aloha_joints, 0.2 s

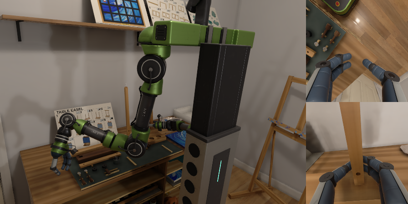R joints 10 -6 83 86 -49 3, 614 -204 104, 96 0 -27, 0 -100 -1, 9, tips 0 -13 145, 12 13 146, -12 13 146. L joints 47 3 108 -39 -98 -112, 305 565 144, 0 0 -100, -57 82 0, 26, tips 0 22 145, 12 -21 146, -12 -21 147. Torso joints 673. Base. Camera -619 762 773, 75 -59 -29, -61 -79 6
[0.823, 0.047, 1.883, -0.687, -1.713, -1.963, 0.20, 0.000, 0.022, 0.145, 0.012, -0.021, 0.146, -0.012, -0.021, 0.147, 0.169, -0.107, 1.448, 1.499, -0.863, 0.052, 0.07, 0.000, -0.013, 0.145, 0.012, 0.013, 0.146, -0.012, 0.013, 0.146, 0.673, 0.000, 0.000, 0.000]

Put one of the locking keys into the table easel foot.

[0.823, 0.047, 1.883, -0.687, -1.713, -1.963, 0.21, 0.000, 0.022, 0.145, 0.012, -0.022, 0.146, -0.012, -0.021, 0.147, 0.169, -0.108, 1.451, 1.489, -0.864, 0.065, 0.00, 0.000, -0.002, 0.140, 0.012, 0.004, 0.143, -0.012, 0.004, 0.143, 0.673, 0.000, 0.000, 0.000]
